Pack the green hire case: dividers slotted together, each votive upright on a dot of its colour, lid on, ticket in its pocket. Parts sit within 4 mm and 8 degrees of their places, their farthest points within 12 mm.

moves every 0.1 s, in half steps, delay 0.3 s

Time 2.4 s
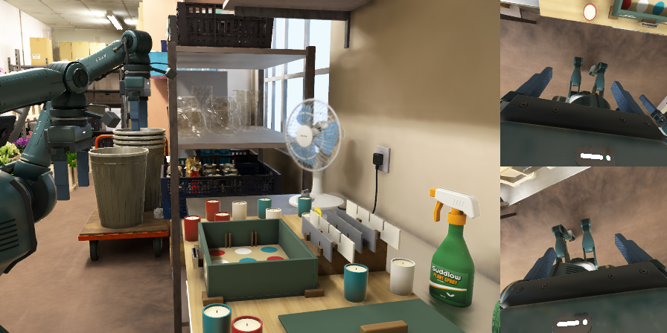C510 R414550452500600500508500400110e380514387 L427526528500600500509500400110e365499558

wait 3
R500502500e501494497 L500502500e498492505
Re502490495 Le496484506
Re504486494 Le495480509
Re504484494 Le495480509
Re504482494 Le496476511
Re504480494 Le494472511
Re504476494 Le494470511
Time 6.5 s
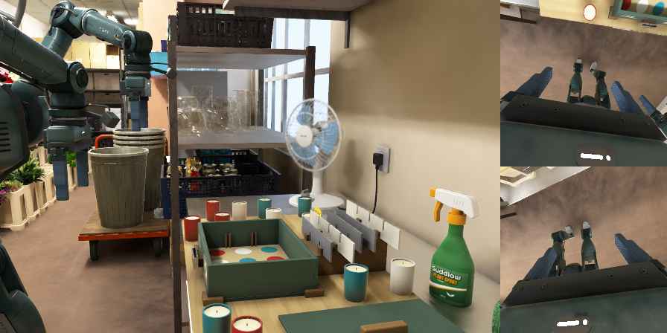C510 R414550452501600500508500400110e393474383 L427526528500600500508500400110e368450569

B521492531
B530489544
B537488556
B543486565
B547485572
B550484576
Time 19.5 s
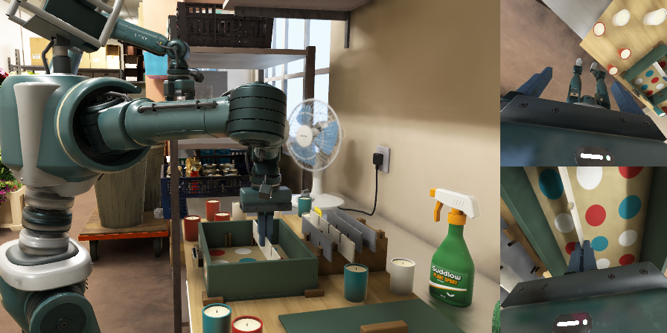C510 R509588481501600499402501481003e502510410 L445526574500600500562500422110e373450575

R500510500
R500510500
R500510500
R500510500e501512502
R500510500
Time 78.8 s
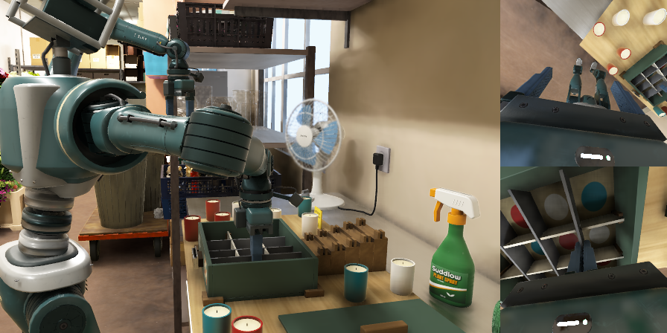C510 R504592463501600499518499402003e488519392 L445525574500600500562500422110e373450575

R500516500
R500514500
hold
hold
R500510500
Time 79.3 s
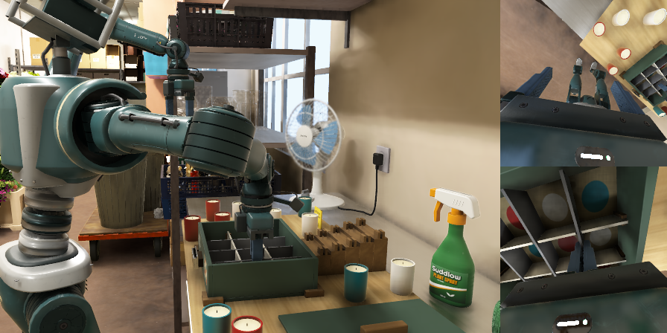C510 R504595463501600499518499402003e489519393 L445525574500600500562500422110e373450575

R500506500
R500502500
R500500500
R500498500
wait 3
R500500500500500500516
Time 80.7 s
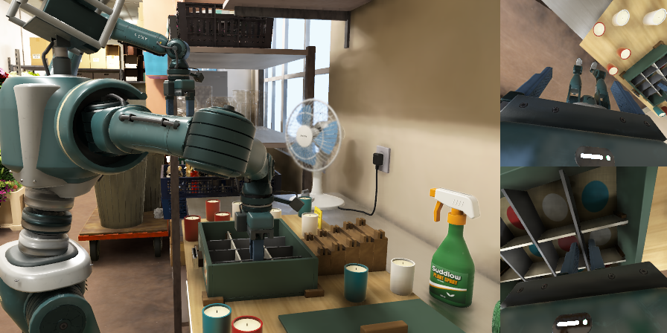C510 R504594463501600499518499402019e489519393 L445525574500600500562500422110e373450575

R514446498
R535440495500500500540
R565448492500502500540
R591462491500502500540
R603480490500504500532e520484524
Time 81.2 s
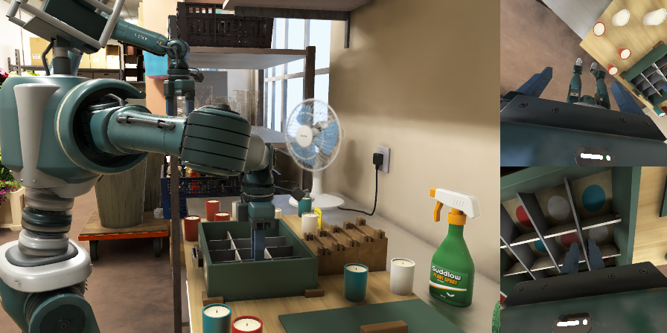C510 R505587463501600499518499402019e487519391 L445525574500600500562500422110e373450575

R608492490500504500500e525482530
R610500489500504500500e527480536
R609502488
R611500487499504498500
R609502488499504498500
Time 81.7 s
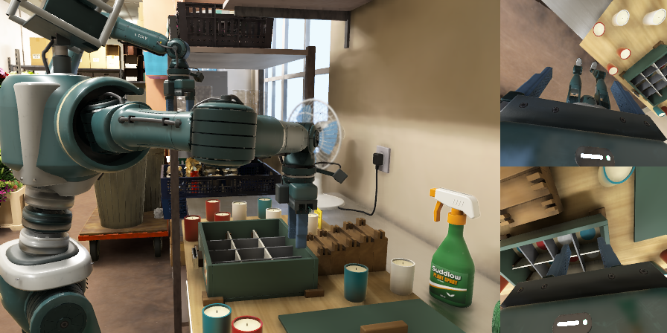C510 R530578459500600499515499401060e493515397 L445525574500600500562500422110e373450575

R610504489499504498500
R608504490499504498500
R601504489
R588506490499502498500
R571508492499502498500
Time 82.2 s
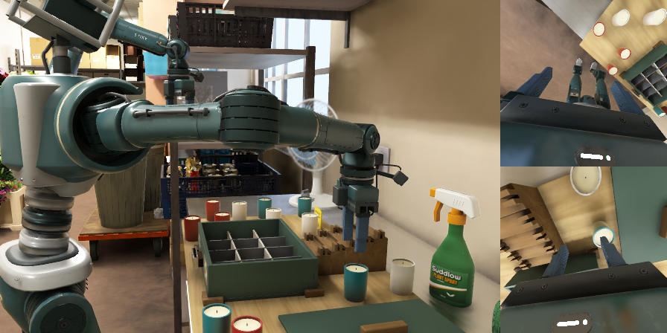C510 R556579456499600499512499401061e500512408 L445525574500600500562500422110e373450575

R548512494
R523518496
R508520498
hold
hold
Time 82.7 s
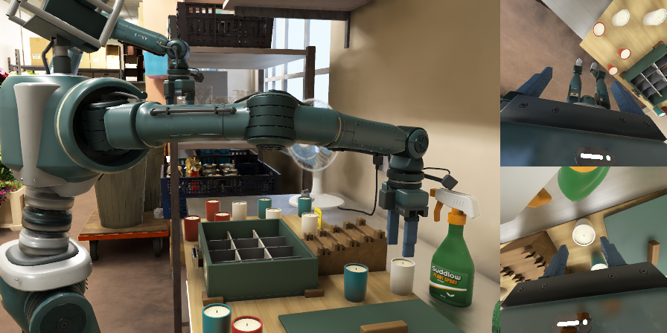C510 R576580453499600499510499401061e508514425 L445525574500600500562500422110e373450575

hold
R500500500500502500500
hold
hold
R500516500
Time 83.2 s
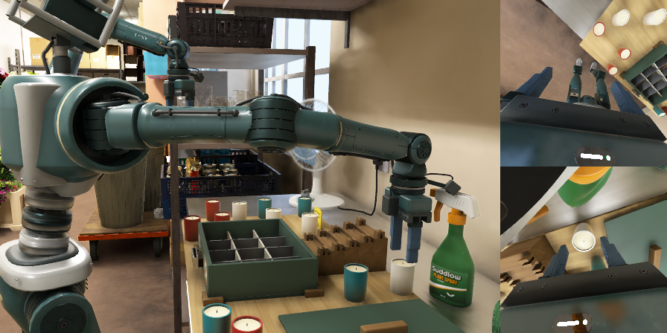C510 R577583453500600499510499401061e508515426 L445525574500600500562500422110e373450575

R500530500
R500536500
R500532500
R500518500
hold
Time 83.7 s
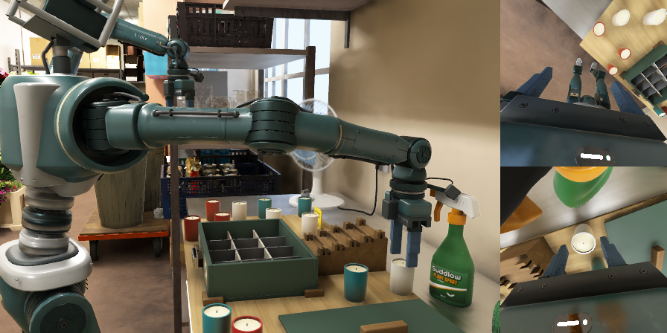C510 R577587453499600499510499400061e509517427 L445525574500600500562500422110e373450575

R502500499
R502500499500500500478
R500500500
hold
hold
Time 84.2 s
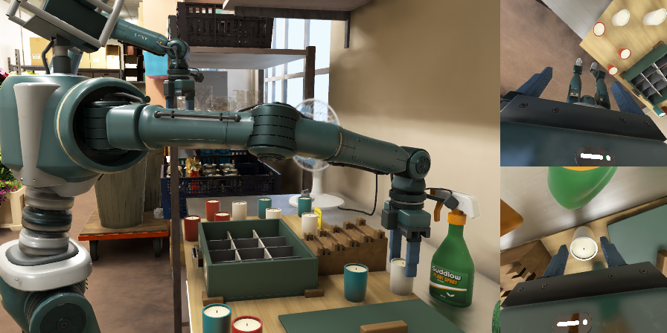C510 R577590453500600499510499400061e509518428 L445525574500600500562500422110e373450575

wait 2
R500498500500500500492
R500486500
R497468499
R489448501500502500500
R478434499500508500500e486460465
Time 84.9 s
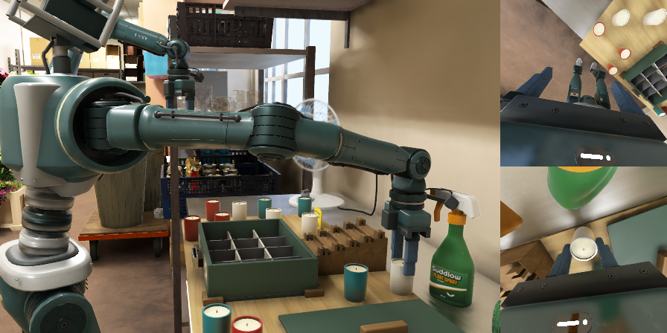C510 R577590453499600499510499400045e509518428 L445525574500600500562500422110e373450575

R452428500500516500500e477460440
R428434500500526500500
R407450499500532500500
R396466499501536502500
R390478500501536502500
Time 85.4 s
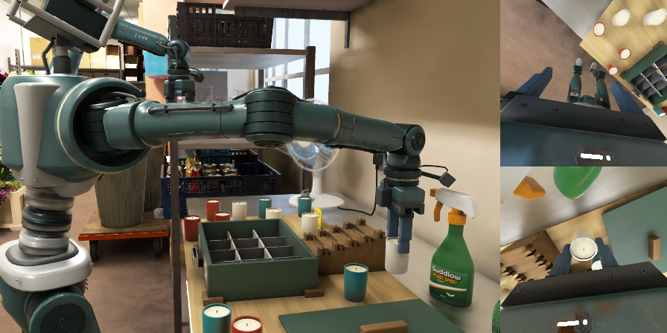C510 R570575453500600499502499400045e504510415 L445525574500600500562500422110e373450575

R390484500501538502500
R388488501501538502500
R388488501501538502500
R390488500501538502500
R390490500499538503500
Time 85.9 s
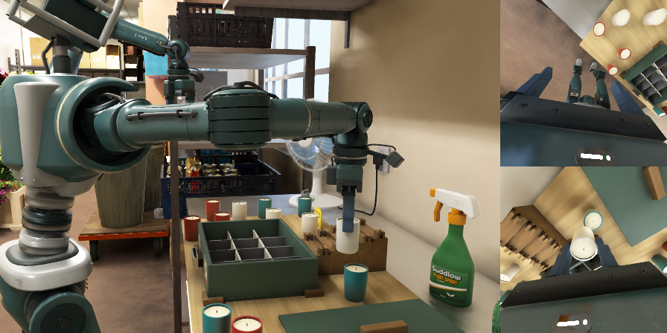C510 R546568453501600499473499404045e494512399 L445525574500600500562500422110e373450575

R392498499499538503500
R399510500501536502500
R421528501501528502500
R447540500501518502500e481516487
R473540499499510503500e489514494
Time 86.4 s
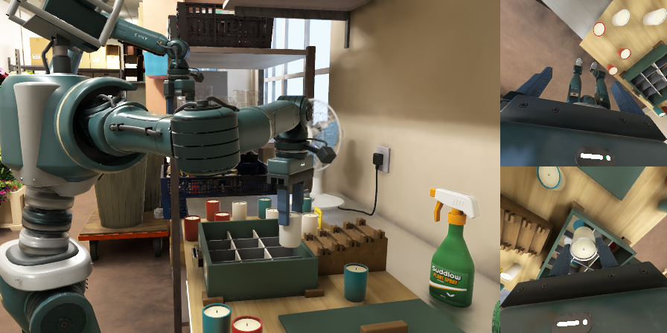C510 R515566454501600499439500421045e481519386 L445525574500600500562500422110e373450575

R491530500
R498514501
R498506501
hold
hold
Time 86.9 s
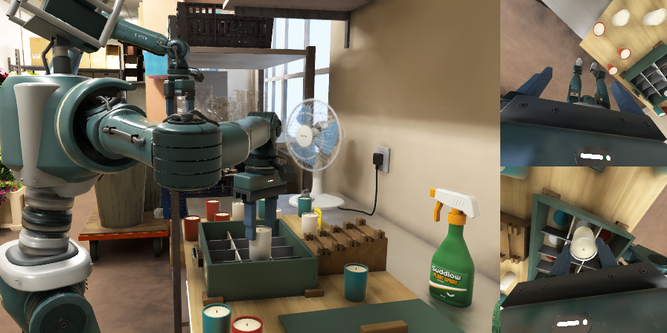C510 R505574454500600499430500429045e479522385 L445525574500600500562500422110e373450575

hold
R500510500
R500522500
R500536500
R500544500
R500544500
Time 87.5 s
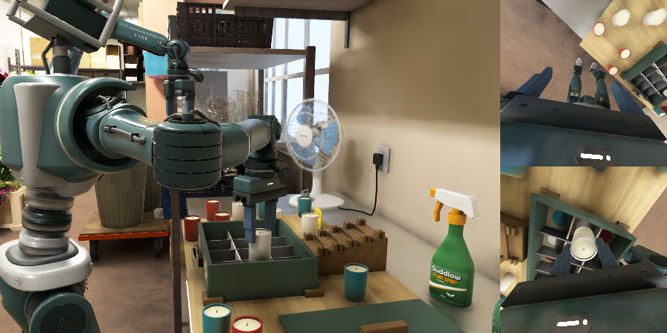C510 R505575455500600499430499429045e479522385 L445525574500600500562500422110e373450575

R500536500
R500526500
R500518500501500497510
R500508500500500500505
R498502501500500500500
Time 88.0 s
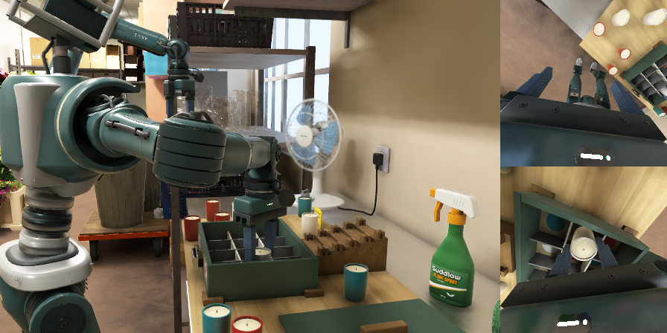C510 R505587454500600499430499428045e480521385 L445525574500600500562500422110e373450575

hold
R500498500
R500486500
R502472499
R506454499
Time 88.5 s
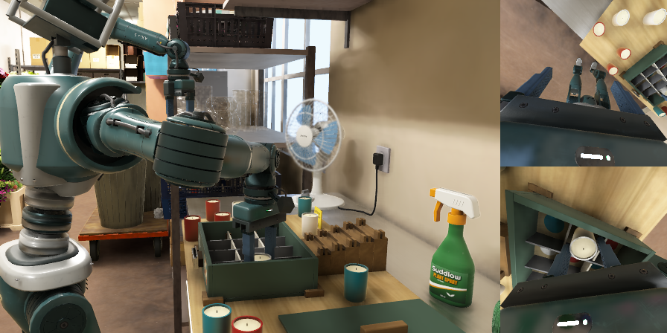C510 R505588455501600499430500428050e480521385 L445525574500600500562500422110e373450575

R518446496500500500510
R549458491
R580478488
R597494486
R601504485
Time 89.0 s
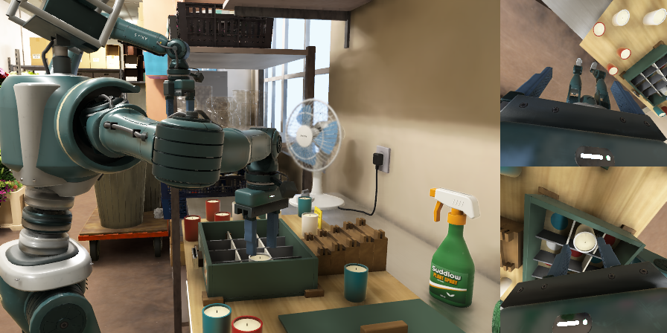C510 R507580454501600499430500428053e479521385 L445525574500600500562500422110e373450575

R602508482
R602510482
R596510485
R588508486
R569510488e527484534
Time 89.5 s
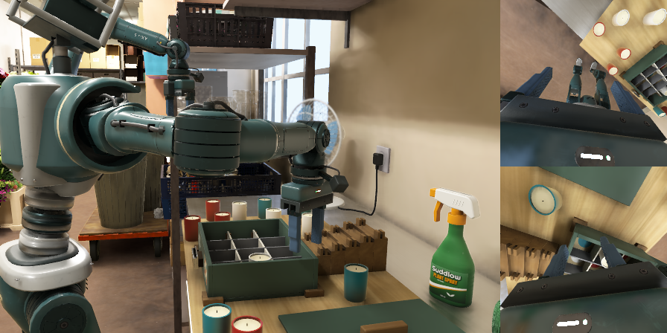C510 R533578449500600499430499428060e488517392 L445525574500600500562500422110e373450575

R551512492e518484525
R528516494
R510520498
hold
R500506500
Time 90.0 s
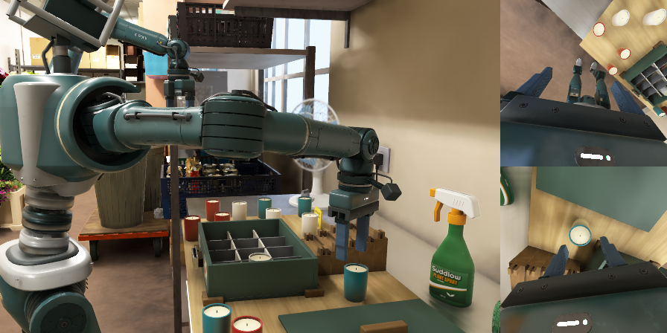C510 R551580446500600499430499428060e494514398 L445525574500600500562500422110e373449575

hold
hold
hold
R500514500
R500528500
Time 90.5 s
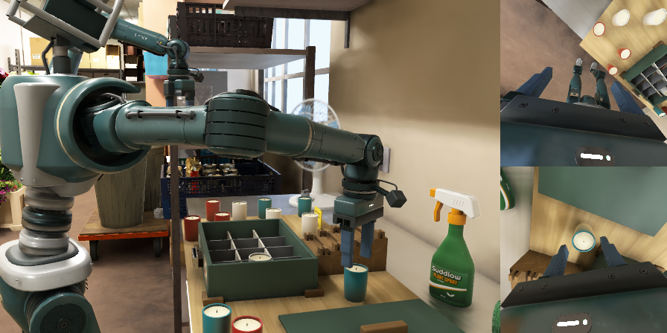C510 R552583445500600499430500428060e495514399 L445525574500600500562500422110e373450575

R500534500
R500532500
R500520500
hold
hold
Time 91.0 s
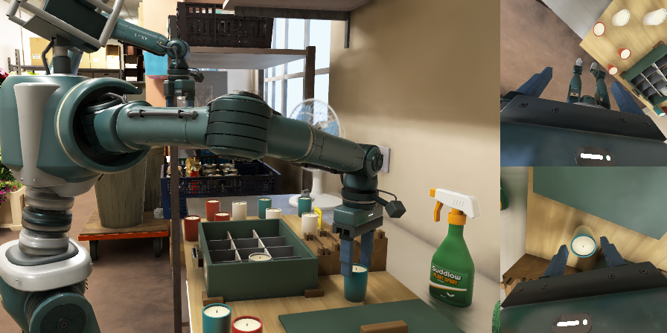C510 R552589445500600499430499428060e495515400 L445525574500600500562500422110e373450575

R500498500500500500478
hold
hold
hold
hold
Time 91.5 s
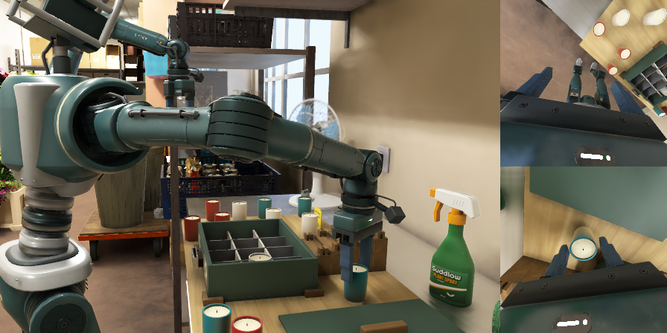C510 R552590445500600499430499428048e495515400 L445525574500600500562500422110e373450575

hold
R500498500500500500492
R500486500
R500468500
R500444500
R495426502
R471420513500496500500
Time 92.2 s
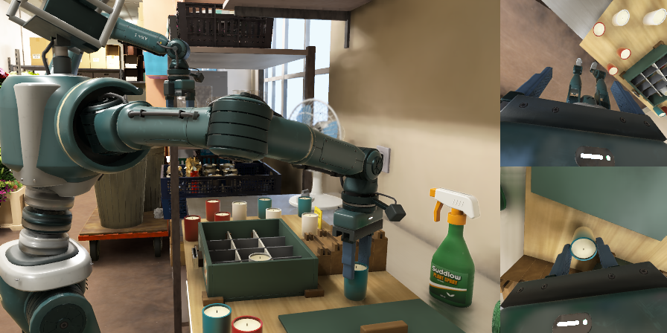C510 R552588445500600499430499428045e495515400 L445525574500600500562500422110e373450575

R444426521500490500500
R418444529500486500500
R404462535500484500500
R397476539498484501500
R402486536499486503500
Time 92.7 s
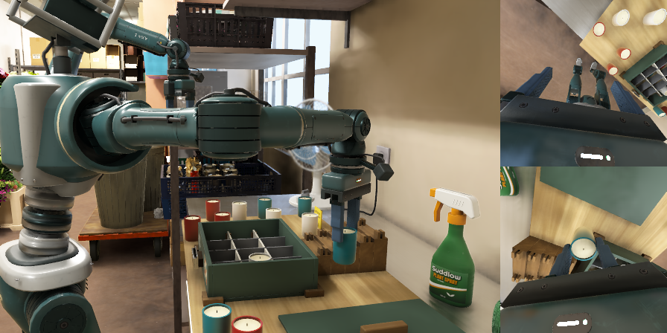C510 R544570449501600499434500425045e492514396 L445525574500600500562500422110e373450575

R430516525501490502500
R460544514501494502500
R483548506
R495536502
R498518501
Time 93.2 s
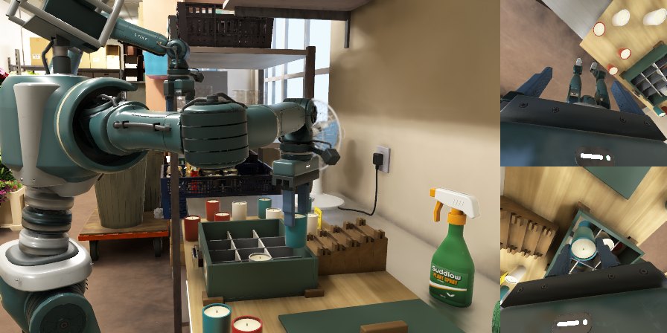C510 R522568457501600499443500418045e487516391 L445525574500600500562500422110e373450575

R500506500
hold
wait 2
R500508500
R501522502
R501536502
